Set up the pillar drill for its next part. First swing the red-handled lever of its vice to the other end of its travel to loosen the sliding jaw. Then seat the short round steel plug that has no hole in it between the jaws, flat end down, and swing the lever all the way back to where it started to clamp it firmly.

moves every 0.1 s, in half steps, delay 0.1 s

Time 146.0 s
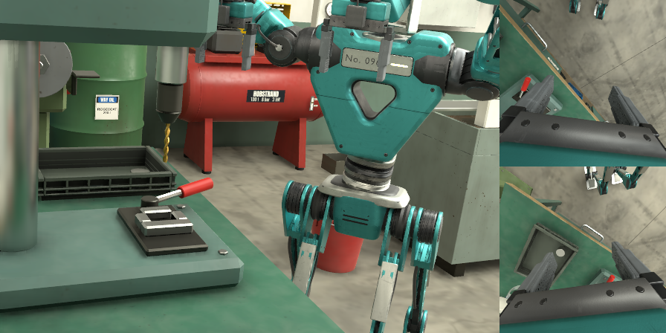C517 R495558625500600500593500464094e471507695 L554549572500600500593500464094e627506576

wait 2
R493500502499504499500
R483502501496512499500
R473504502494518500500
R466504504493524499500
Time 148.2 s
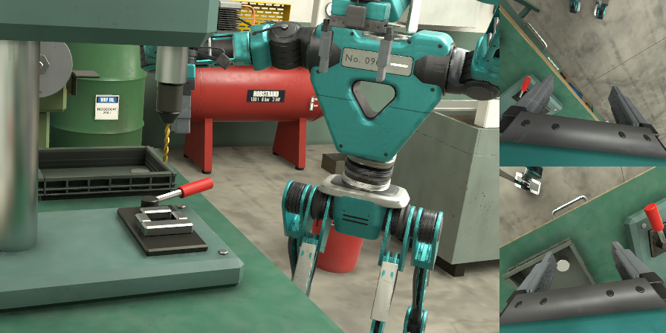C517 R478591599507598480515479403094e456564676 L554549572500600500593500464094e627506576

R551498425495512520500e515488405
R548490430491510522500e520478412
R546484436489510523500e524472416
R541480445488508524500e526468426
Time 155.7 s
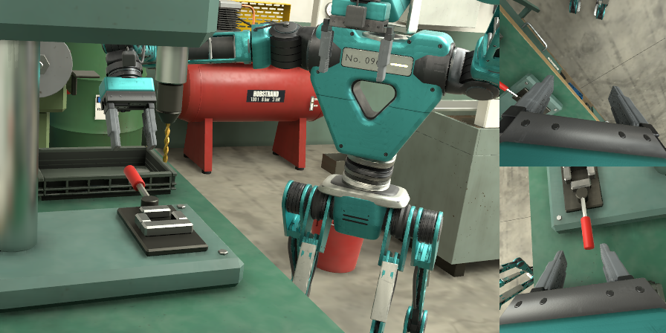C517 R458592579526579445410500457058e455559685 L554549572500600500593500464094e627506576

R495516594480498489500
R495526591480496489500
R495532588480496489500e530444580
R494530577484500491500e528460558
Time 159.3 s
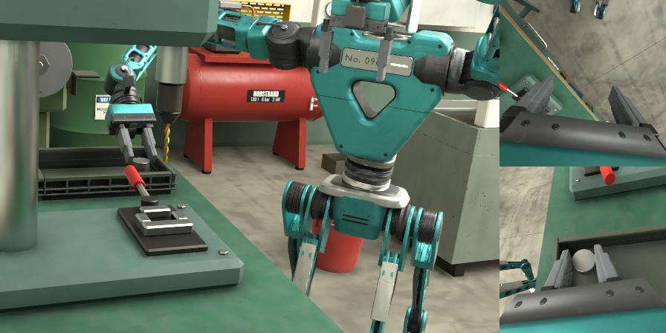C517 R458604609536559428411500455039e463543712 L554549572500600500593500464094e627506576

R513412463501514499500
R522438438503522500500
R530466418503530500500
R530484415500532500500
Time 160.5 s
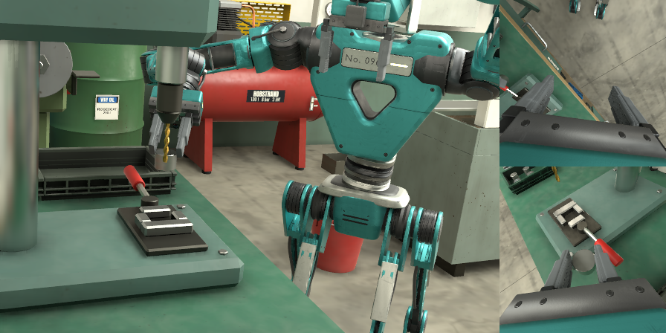C517 R475590562491561421401500512039e457571677 L554549572500600500593500464094e627506576

R534510411497528500500
R533510421497526500500
R526508442499520501500
R517506464499512501500
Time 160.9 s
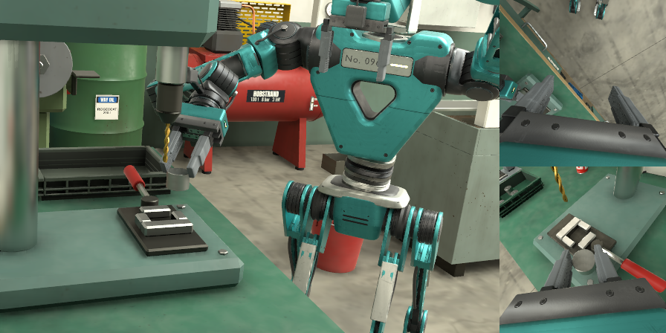C517 R482593543474559424405501532039e466582651 L554549572500600500593500464094e627506576

R508504483
hold
hold
hold
R495498485
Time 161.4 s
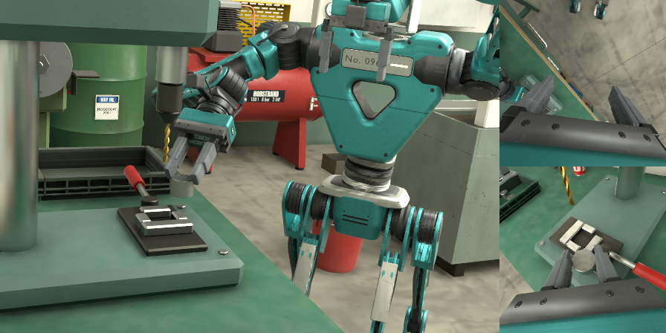C517 R483593540471559424407500536039e469584645 L554549572500600500593500464094e627506576

R489500468
R484502455
R481502453
R483502451
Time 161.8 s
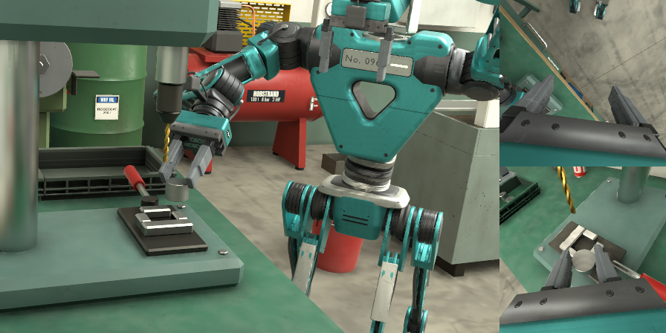C517 R481594534471559424407500536039e471583641 L554549572500600500593500464094e627506576

R486502454
R487500464
R491500478
R495502487
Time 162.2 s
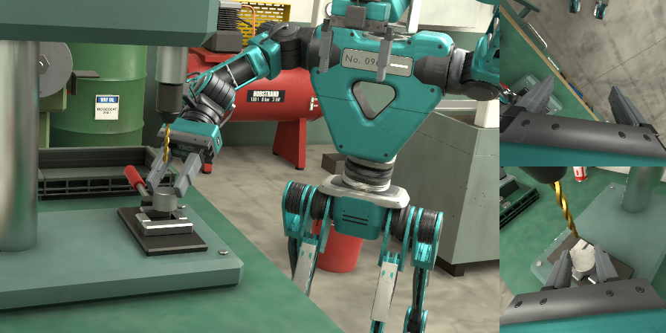C517 R477594524471559424407500536039e475581634 L554549572500600500593500464094e627506576

R497506494
R500510500
R501516501
R500518500
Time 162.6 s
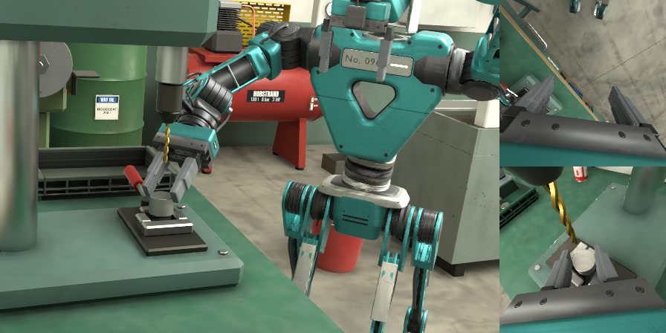C517 R477596522471559424407500535039e476582633 L554549572500600500593500464094e627506576

R500520500
R501518501
R501514501
R500508500
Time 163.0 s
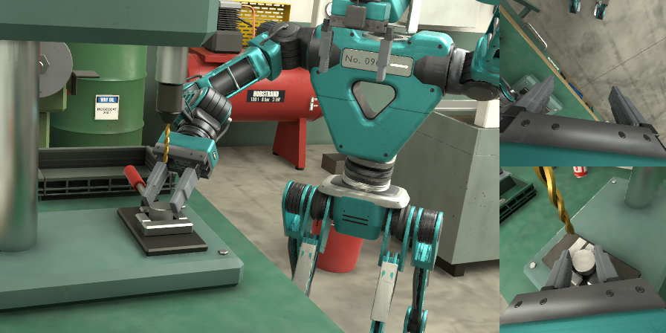C517 R477601522471559424407500536039e477584634 L554549572500600500593500464094e627506576

hold
hold
R500504500501500499511
hold
hold
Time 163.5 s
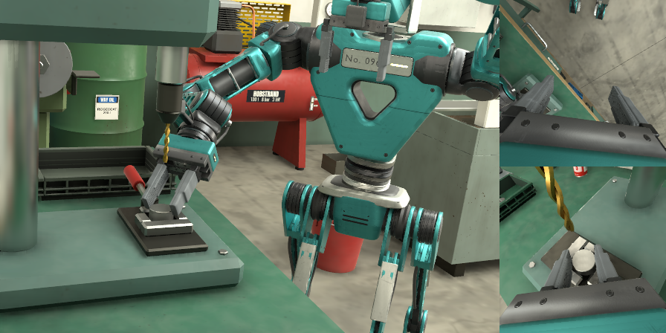C517 R477601522471559424407500536040e477584634 L554549572500600500593500464094e627506576

R500502500500500500500
R500498503500500500504
R503492508
R505486518
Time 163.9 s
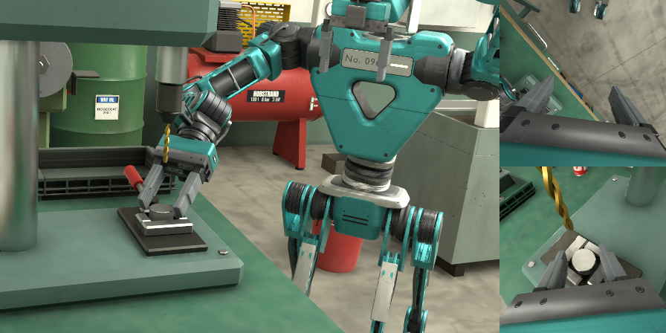C517 R477601522471559424407500535054e477584634 L554549572500600500593500464094e627506576

R510472536501498501500
R508462556504492501496
R488470571514476500500
R466486583524458501495
